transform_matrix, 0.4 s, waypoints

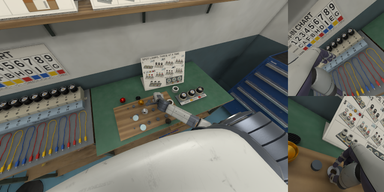R 509 -283 31, 26 -1 -97, 92 -32 25, 7, tips 15 31 124, 16 63 126, 7 44 66, -9 41 59, -21 40 53. L 412 470 401, 0 0 -100, -100 0 0, 96, tips 15 12 123, 21 -106 124, 4 -106 125, -13 -107 122, -28 -104 102. Base. Head -22 55. Camera 117 -27 746, 53 -21 -82, -37 -93 0
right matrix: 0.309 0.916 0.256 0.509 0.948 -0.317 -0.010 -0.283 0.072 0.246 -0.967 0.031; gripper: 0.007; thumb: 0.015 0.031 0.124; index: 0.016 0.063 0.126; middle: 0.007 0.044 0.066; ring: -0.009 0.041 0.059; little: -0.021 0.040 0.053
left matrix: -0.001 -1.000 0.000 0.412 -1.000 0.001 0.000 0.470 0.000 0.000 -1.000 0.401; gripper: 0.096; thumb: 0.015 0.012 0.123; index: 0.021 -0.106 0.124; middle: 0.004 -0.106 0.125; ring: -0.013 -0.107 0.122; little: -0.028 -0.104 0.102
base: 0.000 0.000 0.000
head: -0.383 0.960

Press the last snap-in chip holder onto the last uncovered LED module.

right matrix: 0.309 0.916 0.255 0.509 0.948 -0.317 -0.010 -0.283 0.072 0.245 -0.967 0.037; gripper: 0.000; thumb: 0.016 0.040 0.122; index: 0.017 0.054 0.124; middle: 0.007 0.044 0.065; ring: -0.010 0.042 0.058; little: -0.021 0.041 0.053
head: -0.382 0.959
